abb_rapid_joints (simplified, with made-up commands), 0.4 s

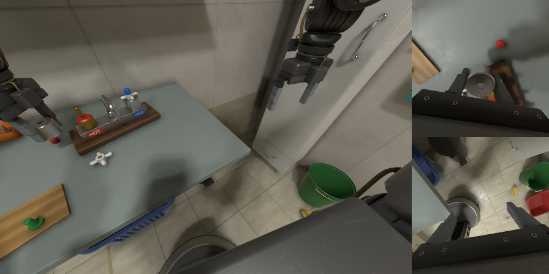R joints -14 141 31 118 -68 46 148, 400 -377 118, 0 0 -100, 0 -100 0, 110. L joints 141 29 -132 95 -73 42 -139, 527 304 88, 0 -1 -100, 97 -26 0, 51. Torso joints 465. Base. Head -18 45. Camera 127 -25 343, 67 -22 -71, -31 -95 0
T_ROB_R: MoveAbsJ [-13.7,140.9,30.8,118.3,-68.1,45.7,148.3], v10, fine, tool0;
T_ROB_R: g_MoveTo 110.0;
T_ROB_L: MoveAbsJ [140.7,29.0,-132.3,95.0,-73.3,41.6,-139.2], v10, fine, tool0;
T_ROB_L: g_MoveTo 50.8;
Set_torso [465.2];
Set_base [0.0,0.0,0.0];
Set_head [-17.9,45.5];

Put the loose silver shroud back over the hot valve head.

T_ROB_R: MoveAbsJ [-13.7,141.0,30.9,118.2,-68.2,45.8,148.3], v10, fine, tool0;
T_ROB_L: MoveAbsJ [143.4,16.7,-137.5,82.1,-72.7,53.3,-146.0], v200, fine, tool0;
T_ROB_L: g_MoveTo 37.6;
